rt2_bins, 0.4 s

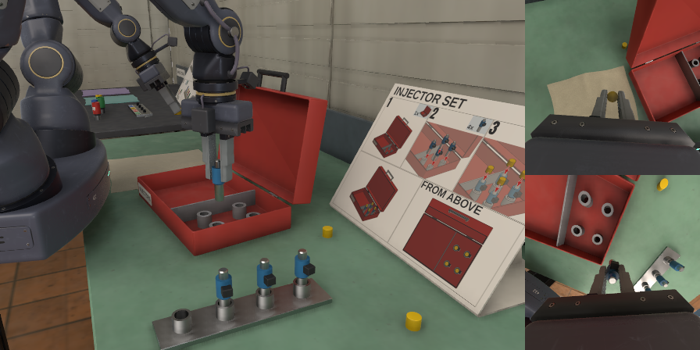R 400 -163 154, -1 0 -100, 76 -65 -1, 21. L 322 308 185, 50 -5 -87, -10 -100 0, 18. Base. Camera 364 -840 382, 15 93 -33, 99 -17 -1

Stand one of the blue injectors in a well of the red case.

0 139 159 128 128 128 188 230 128 128 128 128 128 128 232 128 128 128
